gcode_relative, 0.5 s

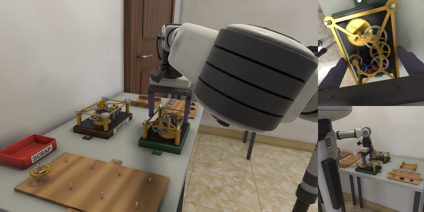R 592 -33 72, 0 0 -100, 100 0 0, 96. Base. Camera 470 513 294, 25 -91 -33, -96 -29 6

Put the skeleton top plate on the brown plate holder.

G91 G1 X1.2 Y-2.6 Z30.9 A0.0 B0.0 C0.0 S87.6
